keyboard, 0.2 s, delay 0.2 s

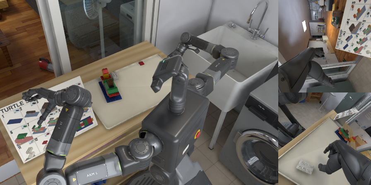R 264 1108 1289, -1 100 0, -76 -1 -65, 27, tips 15 18 124, 15 76 126, 6 44 74, -10 40 66, -22 39 59. L -370 788 656, -71 62 -33, 52 15 -84, 96, tips 15 12 123, 21 -106 124, 4 -106 125, -13 -107 122, -28 -104 102. Base. Camera 1201, 3 72 70, 100 -4 0

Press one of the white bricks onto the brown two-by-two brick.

R> d10 f12 w1 q1 x1
